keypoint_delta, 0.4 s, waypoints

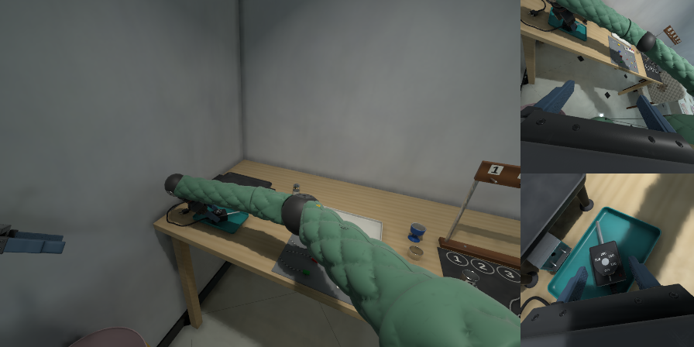R -189 610 801, 61 77 18, 28 0 -96, 72. L -404 337 343, 74 52 43, 66 -44 -61, 110. Camera 1447, 0 46 89, 100 -1 0

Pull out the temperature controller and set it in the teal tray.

R499445490496500502501499504 L500500500500500500500500500
